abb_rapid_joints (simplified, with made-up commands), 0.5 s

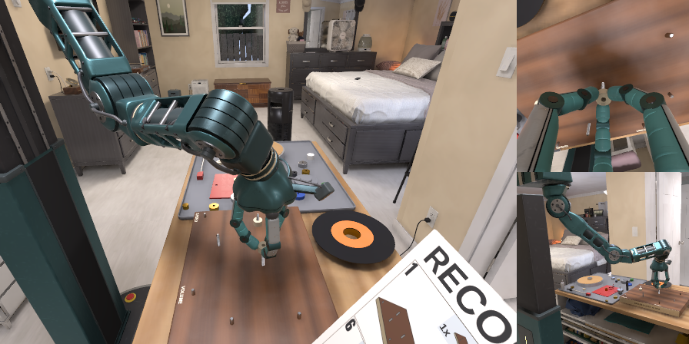R joints 46 38 62 40 -97 98, 481 -316 92, 0 0 -100, -74 -67 0, 14, tips 0 -15 152, 14 8 152, -13 8 152. Torso joints 831. Base. Camera 445 -671 423, 7 88 -47, 100 -8 -1
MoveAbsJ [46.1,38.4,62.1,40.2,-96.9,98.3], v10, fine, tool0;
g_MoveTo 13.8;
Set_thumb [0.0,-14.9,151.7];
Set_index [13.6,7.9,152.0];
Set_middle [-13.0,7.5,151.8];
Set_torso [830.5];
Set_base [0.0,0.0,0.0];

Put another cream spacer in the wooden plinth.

MoveAbsJ [46.1,38.1,59.9,40.0,-94.9,96.7], v30, fine, tool0;
g_MoveTo 0.0;
Set_thumb [0.0,-6.1,147.5];
Set_index [0.7,-0.6,144.4];
Set_middle [-1.0,2.5,145.8];
